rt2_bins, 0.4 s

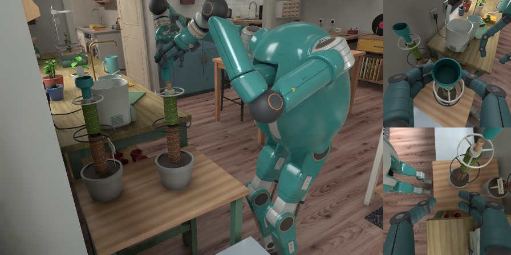R 450 -133 437, -7 42 -91, 99 16 0, 42, tips 0 -30 145, 12 29 146, -12 29 146. L 517 25 486, 46 -62 -64, -81 -59 -2, 48, tips 0 32 145, 12 -33 147, -12 -32 147. Base. Camera 764 943 665, -30 -86 -41, -94 35 -4

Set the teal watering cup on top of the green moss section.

0 128 128 128 128 128 128 170 128 128 128 128 128 128 128 128 128 124 125 126 130 128 127 189 128 128 128 128 128 128 128 128 128 128 128 128
